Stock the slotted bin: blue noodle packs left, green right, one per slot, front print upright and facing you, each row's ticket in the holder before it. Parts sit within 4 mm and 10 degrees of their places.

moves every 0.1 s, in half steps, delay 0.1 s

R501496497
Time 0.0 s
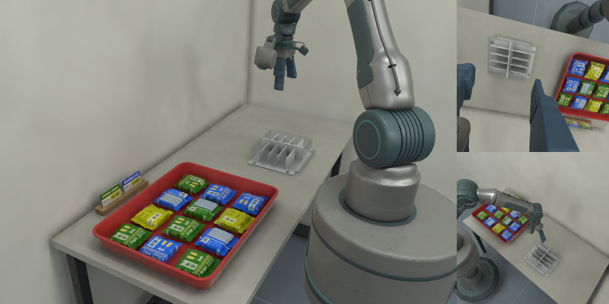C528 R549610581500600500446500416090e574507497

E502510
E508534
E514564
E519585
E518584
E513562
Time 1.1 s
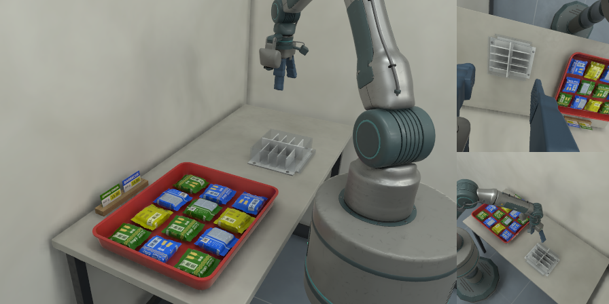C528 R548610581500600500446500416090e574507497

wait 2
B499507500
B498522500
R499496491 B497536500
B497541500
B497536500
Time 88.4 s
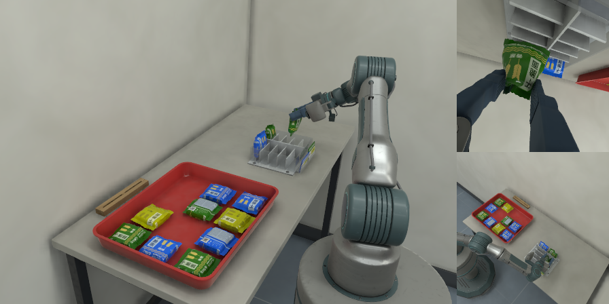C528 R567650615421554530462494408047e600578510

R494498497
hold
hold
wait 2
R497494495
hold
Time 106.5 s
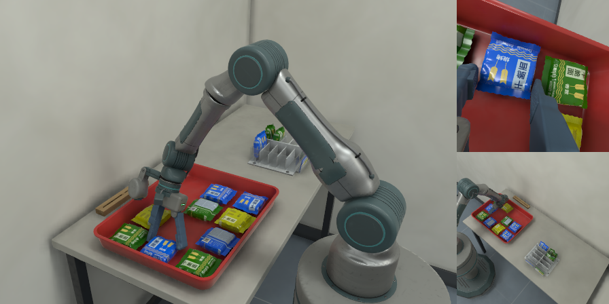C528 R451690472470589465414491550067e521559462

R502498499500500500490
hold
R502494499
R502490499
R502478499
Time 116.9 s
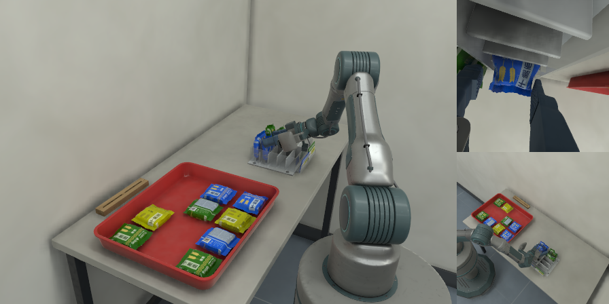C528 R540671596417547530461490408082e589574509

R506490491
R515484483
R530472480
R539462476
R528452462497500499500
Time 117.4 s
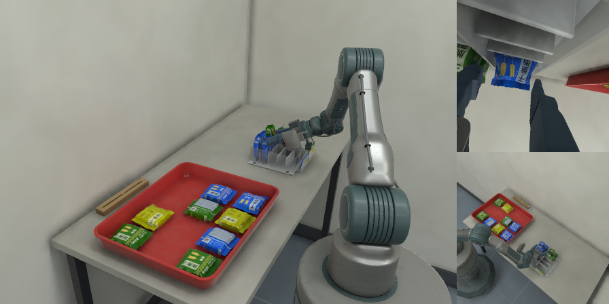C528 R545666593417547530461490408082e592569505

R502448441493498500500
R467456413484494501500
R442470391473488504500
R427478379461484502500
R426480377453480501500
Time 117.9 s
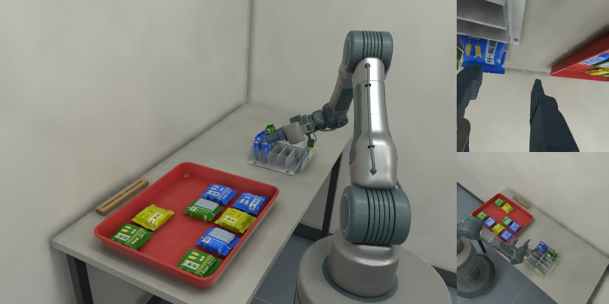C528 R537657571415550516467473409082e587556494

R424480379448478495500
R424482379443474490500
R423482378444472482500
R423484379446472477500
R420488382453470468500
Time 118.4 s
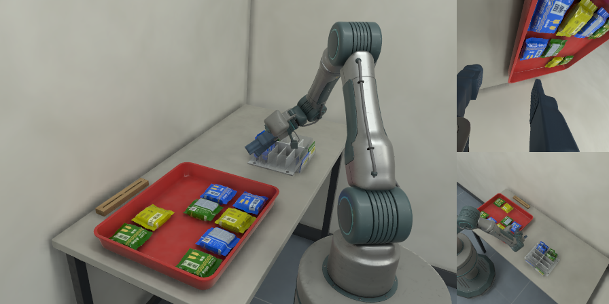C528 R517653540422557473478436426082e575551488

R417492387458468463500
R410496398466466458500
R405502408472466455500
R400510415482468453500
R398514421490468452500
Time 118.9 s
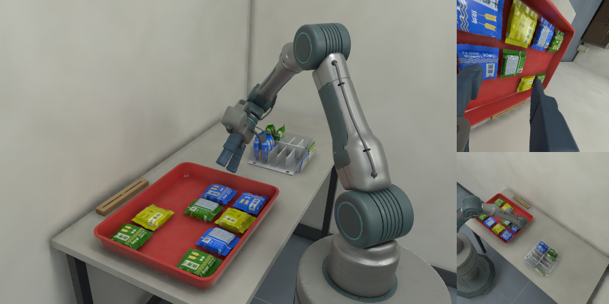C528 R493654515460568438470426439082e553554485

R397516426497472451500
R397518429503474452500
R398520429512478453500
R396522429519482456500
R397522429525486459500
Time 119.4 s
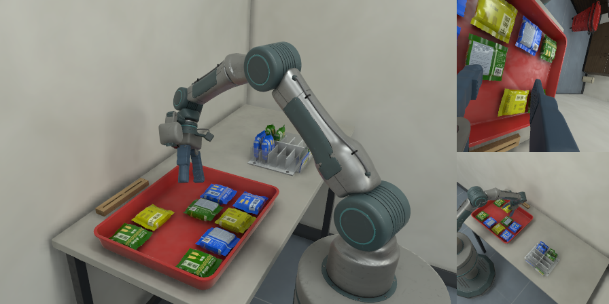C528 R463660495510580440454450426082e524566478

R399524430531490461500
R397524430535492466500
R397524430536494476500
R394526430533494487500
R396526432528494499500
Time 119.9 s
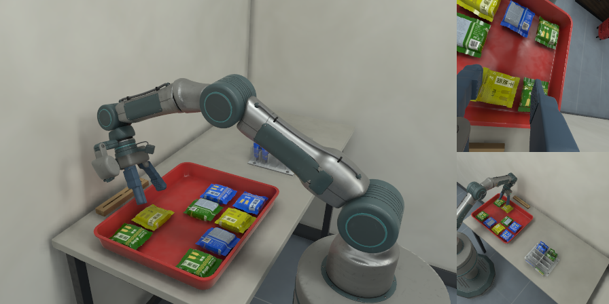C528 R439666479533588465451484414082e500584462

R408532439520492504500
R428538450511492508500
R458536471
R486524489500498504500
R503510501
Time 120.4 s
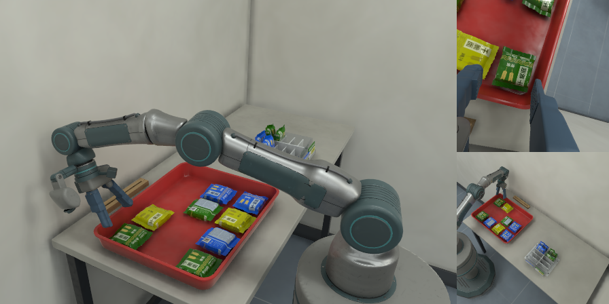C528 R422674468532592476457492410082e491599454

R505502502
hold
hold
hold
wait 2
R508496503
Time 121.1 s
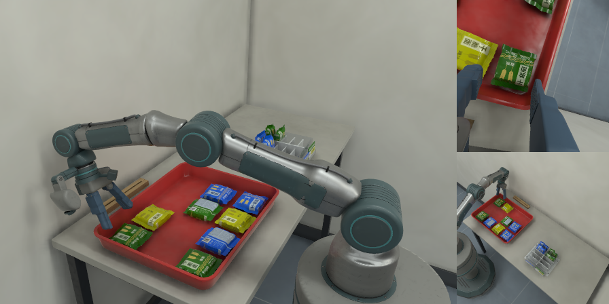C528 R422675468532592476457491410082e491599454

hold
hold
R504498500
hold
R504500500500500500508
R507516497502500504500
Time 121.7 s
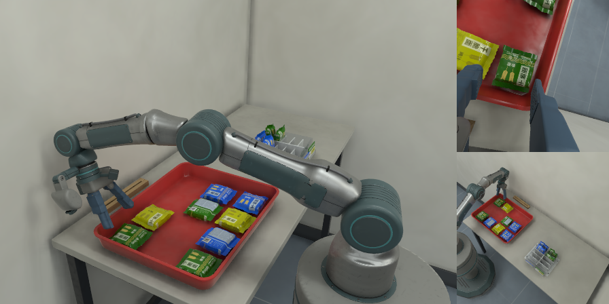C528 R423675469532592476457491410082e491598454

R509538492502502505500
R510556489502502505500
R507566490
R505554496
R502532499
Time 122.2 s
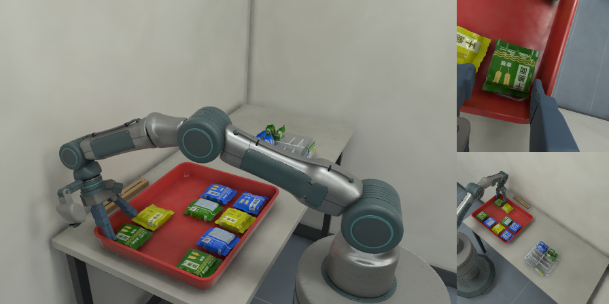C528 R424689467529593477456491411090e491598453

R502510499
hold
hold
R506498508500500500460
R509498516500500500460
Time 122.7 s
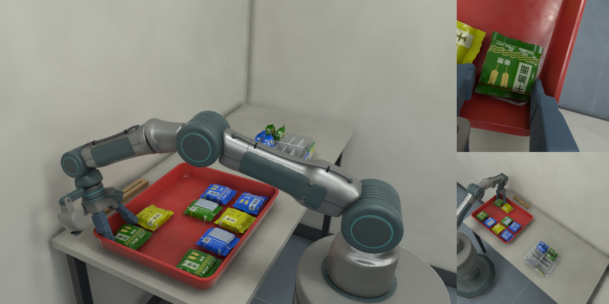C528 R424690467529593477456491411090e491599454

R511496515500500500460
R507496506500500500490
R504496500501500502490
hold
R503494501500500500490
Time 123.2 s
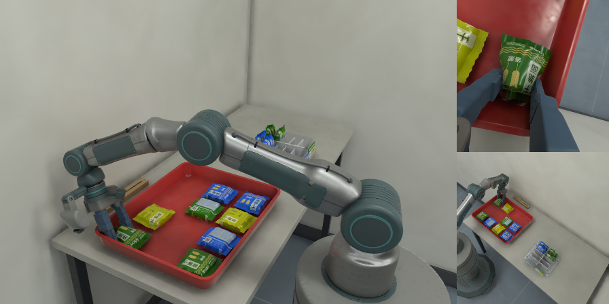C528 R425690469528593477456491411052e491597455

R503490501
R503480501
R507464501
R520436515
R539416533499500503500
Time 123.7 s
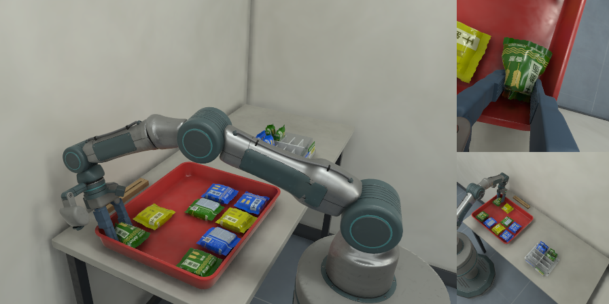C528 R425685469529593477456492411046e493593455

R566424558501500508500
R589450576505500511500
R600470587507500515500
R599476589508500518500
R598480588510502522500
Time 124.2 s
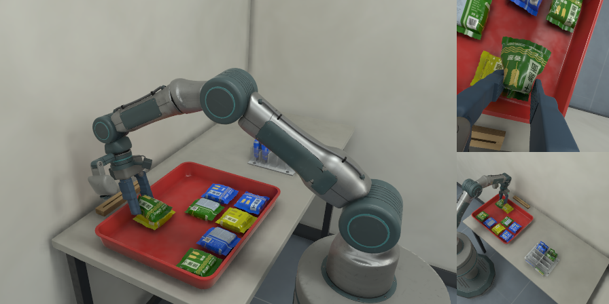C528 R444672487520596480457490410046e511567461

R598480588511502526500
R599482587514502527500
R599480587515500528500
R597480587515500528500
R597480587515502528500
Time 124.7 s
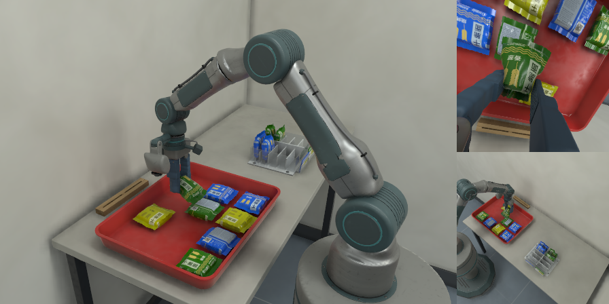C528 R470667510495599490459489410046e536549465

R597482587514502526500
R598482587513502527500
R596482587514502529500
R597482587516502528500
R597480586516502528500
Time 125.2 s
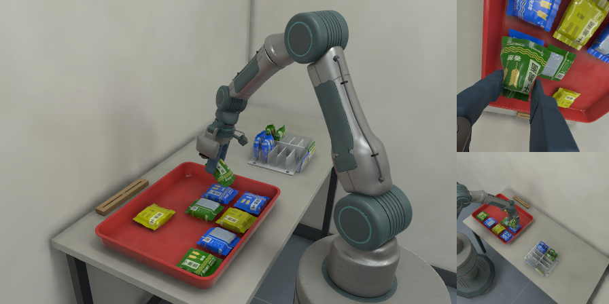C528 R497663535467594503460489409046e556542469

R597480586515502526500
R596482587515500526500
R595482587516500528500
R596482586516502528500
R596480586516502528500
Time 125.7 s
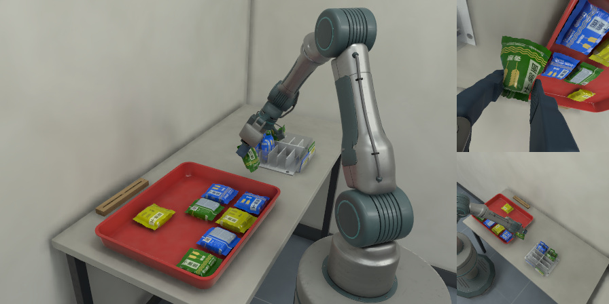C528 R520659556447583514461491408046e572544477

R595480587516502528500
R596480588514502529500
R596480588514502529500
R597480587516504528500
R597482587515504524500
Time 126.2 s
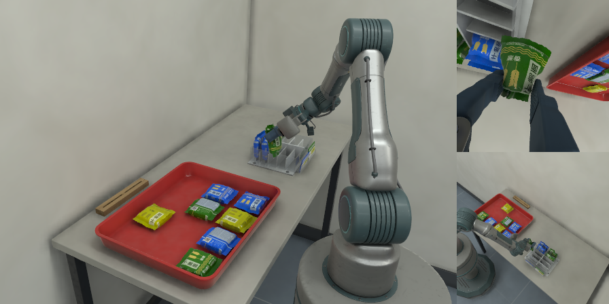C528 R545654579428565524462493408046e589553491

R597480587511502521500
R597482589509502518500
R593484589507502512500
R574492583506502506500
R550500571504502503500
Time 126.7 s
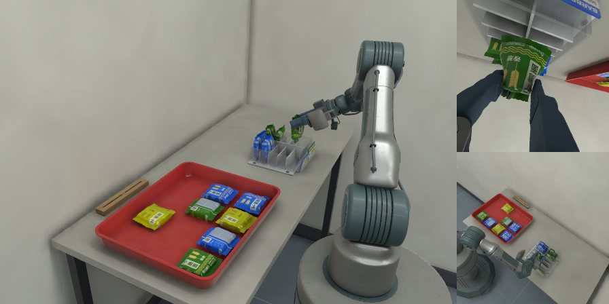C528 R570650602419551530462494408046e604571505

R517506545
R497506520501502502500
R489502501
R496500497
hold
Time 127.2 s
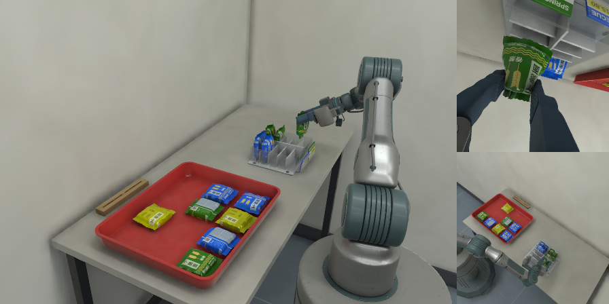C528 R573652611419550530462494408046e605577509

hold
hold
hold
R497496495
R496496493
hold
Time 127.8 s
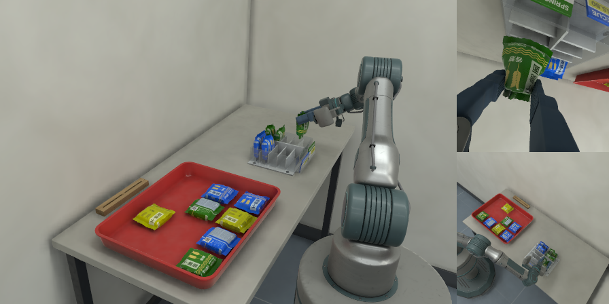C528 R573652611419550531462495408046e605577508

hold
hold
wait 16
R483500507502500499500
R464504517506498499500
R444510528508498498500
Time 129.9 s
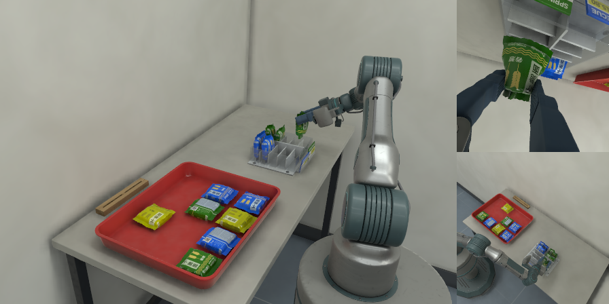C528 R570653612419550531462496408046e603578509

R442516532508498498500
R453534526
R470552515498500501500
R488564503494500502500
R498562496495500502500
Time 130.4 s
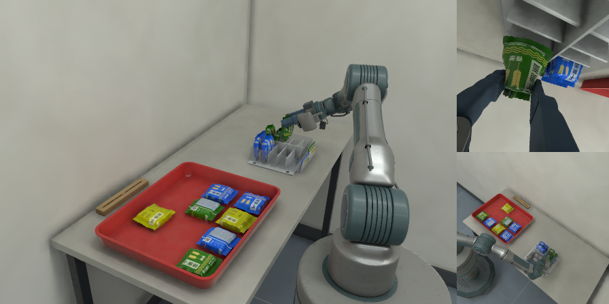C528 R560662619419550531463498407046e598588515

R506544493494502501500
R507524492
hold
R502502495
hold
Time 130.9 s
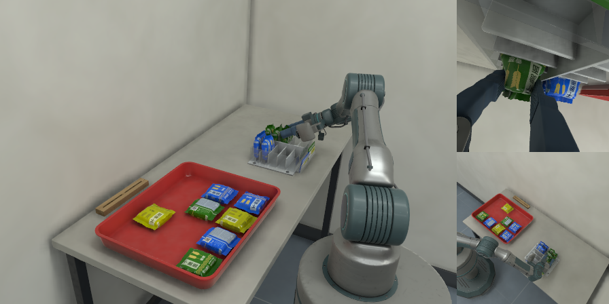C528 R560671618419550530463494407046e599591517

hold
hold
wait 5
R499498489498500501513
R500500482
R499502485
